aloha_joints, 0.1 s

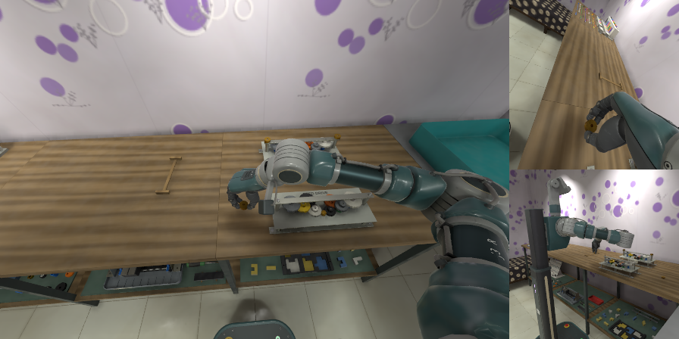R joints 69 47 -77 126 70 -60 12, 420 1 123, 0 1 -100, 41 91 1, 17, tips 15 29 124, 25 61 126, 6 62 125, -10 43 56, -22 42 51. Torso joints 670. Base. Camera 132 -9 590, 67 -5 -74, -7 -100 0
[1.208, 0.829, -1.337, 2.192, 1.222, -1.040, 0.207, 0.18, 0.015, 0.029, 0.124, 0.025, 0.061, 0.126, 0.006, 0.062, 0.125, -0.010, 0.043, 0.056, -0.022, 0.042, 0.051, 0.670, 0.000, 0.000, 0.000]

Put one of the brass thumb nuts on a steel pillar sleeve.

[1.224, 0.977, -1.289, 2.138, 1.513, -1.021, -0.184, 0.03, 0.017, 0.041, 0.121, 0.023, 0.054, 0.124, 0.006, 0.058, 0.124, -0.010, 0.043, 0.056, -0.021, 0.041, 0.051, 0.670, 0.000, 0.000, 0.000]
